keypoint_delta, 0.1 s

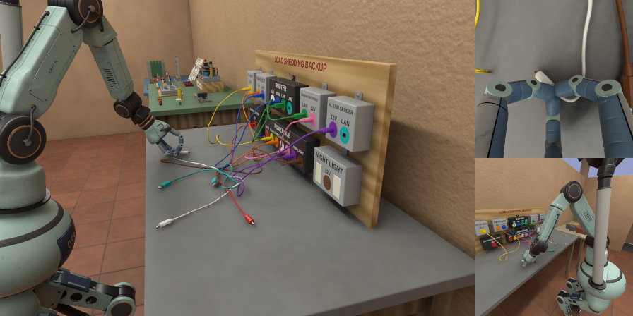R -239 409 1162, 60 79 16, -76 62 -20, 1, tips 0 -6 131, 8 3 134, -9 4 133. Base. Camera 424, -1 35 93, 100 4 0

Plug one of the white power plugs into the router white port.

R500498499496504500502498502t500503497i490495492m508497493
